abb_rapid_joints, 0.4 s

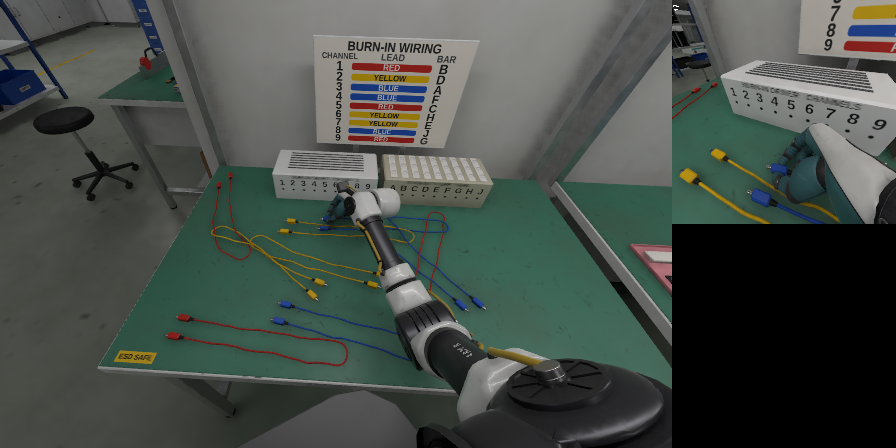R joints 29 16 78 32 -58 29, 635 -281 834, 22 55 -81, 93 -38 0, 2, tips 16 34 123, 16 59 124, 6 44 67, -10 40 60, -21 40 54. Torso joints 334. Base. Head -25 44. Camera 88 -39 1435, 62 -30 -73, -42 -91 2
MoveAbsJ [28.8,16.0,78.4,32.0,-58.0,28.7], vmax, fine, tool0;
g_MoveTo 2.5;
Set_thumb [15.6,34.0,123.3];
Set_index [16.0,59.4,124.5];
Set_middle [6.5,43.6,67.5];
Set_ring [-9.8,39.9,59.6];
Set_little [-21.2,39.8,53.6];
Set_torso [334.1];
Set_base [0.0,0.0,0.0];
Set_head [-25.0,44.1];

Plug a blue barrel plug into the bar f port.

MoveAbsJ [28.5,16.3,80.2,32.1,-58.2,28.5], vmax, fine, tool0;
g_MoveTo 0.1;
Set_thumb [16.5,43.0,121.5];
Set_index [16.8,51.0,122.3];
Set_middle [6.5,44.6,64.5];
Set_ring [-9.8,41.7,56.7];
Set_little [-20.9,40.9,52.3];
Set_head [-24.9,44.1];
